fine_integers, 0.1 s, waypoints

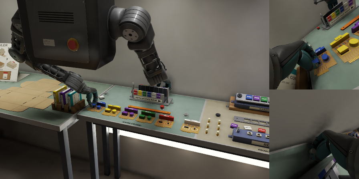R 646 -226 19, 1 0 -100, 63 -78 1, 19, tips 15 26 124, 24 60 126, 7 61 125, -10 40 66. L 311 116 27, 13 -1 -99, -99 7 -13, 14, tips 16 -30 124, 24 -59 125, 7 -59 125, -10 -43 56. Base. Camera -816 -567 650, 87 32 -38, 35 -94 0
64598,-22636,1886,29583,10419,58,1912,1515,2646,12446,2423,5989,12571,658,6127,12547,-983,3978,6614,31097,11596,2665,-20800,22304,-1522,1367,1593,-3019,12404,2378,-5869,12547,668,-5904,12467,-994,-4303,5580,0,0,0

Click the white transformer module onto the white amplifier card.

64527,-22608,1826,29627,10432,-76,192,1615,4083,12093,2319,5384,12369,558,5806,12337,-983,4028,6364,31112,11636,2381,-20797,22282,-1482,0,1822,-4938,11798,2176,-4785,12154,618,-5060,12093,-992,-4306,5573,3,-12,0
